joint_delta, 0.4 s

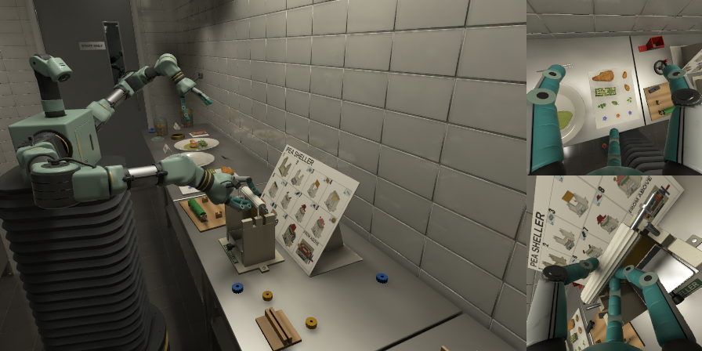R joints 100 66 -105 96 -117 37 17, 660 -370 175, 78 23 -58, -56 -15 -82, 17, tips 0 -33 147, 5 5 146, -6 5 145. L joints 135 62 -106 107 -110 92 -34, 526 328 347, 56 -11 -82, 49 -76 44, 142, tips 0 82 147, 71 -41 147, -71 -41 147. Torso joints 392. Base. Camera 560 -1273 618, 15 92 -37, 99 -16 -2

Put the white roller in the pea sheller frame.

R478501502499485481516485t500512496i488491491m512492492 B500500500
